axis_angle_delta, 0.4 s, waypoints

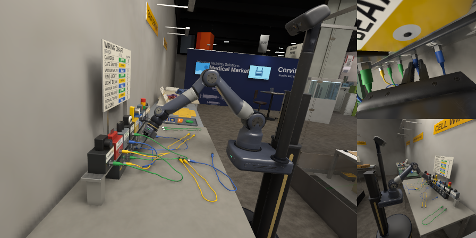R 707 127 52, 46 39 -80, 0 -90 -43, 14. Base. Camera 505 1039 474, 0 -97 -26, -100 -2 9

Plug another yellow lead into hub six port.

position: -0.1 -0.1 0.1; rotation: -0.54 -0.84 -0.07 0.8; gripper: 2.4
base: 0.0 0.0 0.0
